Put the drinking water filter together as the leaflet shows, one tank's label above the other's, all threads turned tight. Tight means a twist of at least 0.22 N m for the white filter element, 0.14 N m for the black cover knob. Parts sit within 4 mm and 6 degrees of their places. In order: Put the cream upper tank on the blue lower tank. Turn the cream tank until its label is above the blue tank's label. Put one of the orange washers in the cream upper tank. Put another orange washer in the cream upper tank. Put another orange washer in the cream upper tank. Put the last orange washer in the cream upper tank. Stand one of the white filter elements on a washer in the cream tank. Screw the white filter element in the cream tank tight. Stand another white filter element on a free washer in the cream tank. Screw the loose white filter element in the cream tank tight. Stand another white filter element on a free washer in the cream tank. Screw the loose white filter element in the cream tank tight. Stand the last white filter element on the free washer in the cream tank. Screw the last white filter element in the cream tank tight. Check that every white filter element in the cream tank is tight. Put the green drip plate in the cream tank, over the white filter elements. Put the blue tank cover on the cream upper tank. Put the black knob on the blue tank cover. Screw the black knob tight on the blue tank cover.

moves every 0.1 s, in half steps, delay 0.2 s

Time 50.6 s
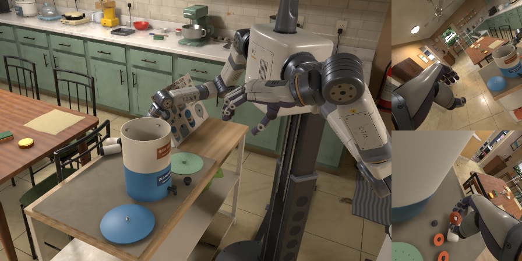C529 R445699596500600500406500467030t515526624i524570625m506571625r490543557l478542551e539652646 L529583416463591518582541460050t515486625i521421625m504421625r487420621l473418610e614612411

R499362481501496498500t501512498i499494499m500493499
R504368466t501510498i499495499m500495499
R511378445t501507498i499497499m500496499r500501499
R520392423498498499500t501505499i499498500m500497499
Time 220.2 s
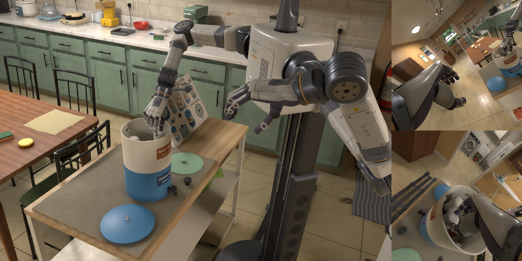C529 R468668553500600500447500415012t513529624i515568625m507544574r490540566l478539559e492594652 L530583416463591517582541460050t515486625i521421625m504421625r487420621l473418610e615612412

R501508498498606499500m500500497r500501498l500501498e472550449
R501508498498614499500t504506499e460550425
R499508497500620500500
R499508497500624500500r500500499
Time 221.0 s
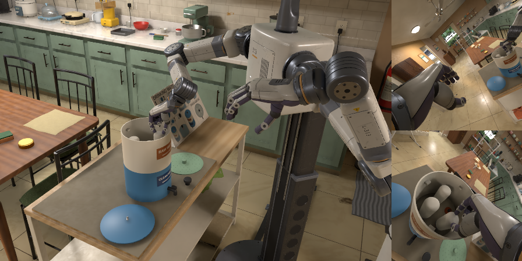C529 R468668553499600499408500540012t512529624i516567625m507544570r490541562l478540556e482613628 L531583416463591517582541460050t515486625i521421625m504421625r487420621l473418610e615612412

R498508499502606501500m500500499e469442425
R498508499502566501500r500500499l500500499e485470459
Rm500500499
hold
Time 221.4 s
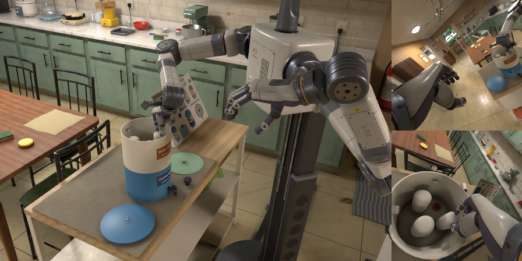C529 R468668553499600500461499592011t513529624i515567625m507544569r490541561l479540555e475604609 L531583416463591517582541460050t515486625i521421625m504421625r487420621l473418610e615612412

Rm500500499r500501499
R496506500t504505499
R496498500t502503499i500497499e498490499
R496486500t500499500i500501500m500500501r500499501e494468499
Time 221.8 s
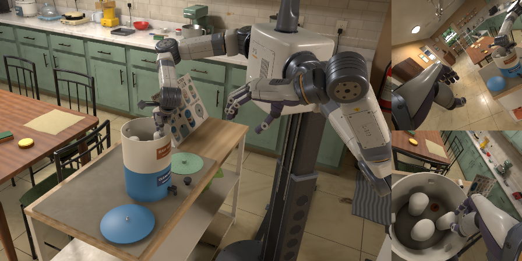C529 R468668553499600501466499594011t513529624i515567625m507544567r490542560l479540554e474603607 L531583416463591517582541460050t515486625i521421625m504421625r487420621l473418610e615612412

R496482498498470499500i500502500e490436502
R500488500498424499500t501498501i500500501m499500507r500499506l500499505e493428521
R501496503500392500500t501503500i500497500m499500506e500436543
R504500502500382500500t501500500i499499500
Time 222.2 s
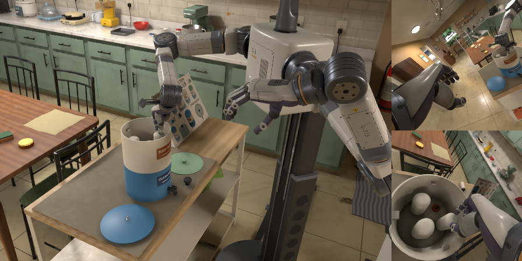C529 R467666552500600500445500583013t514528624i515568625m507544570r491540562l479540556e473593608 L530583416463591517582541460050t515486625i521421625m504421625r487420621l473418610e615612412

R502500501500382500500i499499500e516458578
R499500502500382500500
R497500501500382500500e535460602
R500500500498382499500e549484614
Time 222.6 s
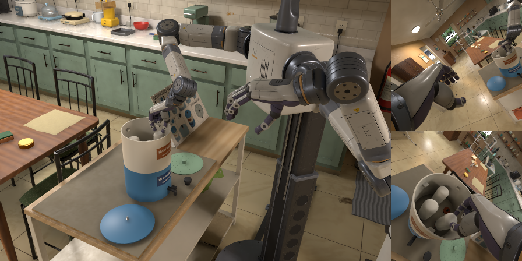C529 R468666553500600500401500515011t515528624i515566626m506544574r490540566l478539559e476584623 L530583416463591517582541460050t515486625i521421625m504421625r487420621l473418610e614612412

R503498499498382499500
R501500503500382500500
R497498501497404501500
R496498500496436500500e514460512
